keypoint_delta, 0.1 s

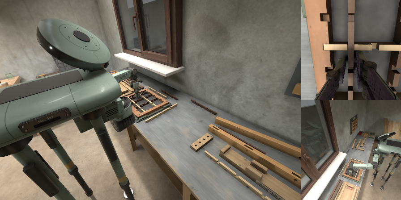R -214 640 1177, -1 100 1, 55 1 -84, 18. Base. Camera 672, -6 52 85, 99 12 0

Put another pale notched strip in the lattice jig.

R501471498498500504503500496 B500500500
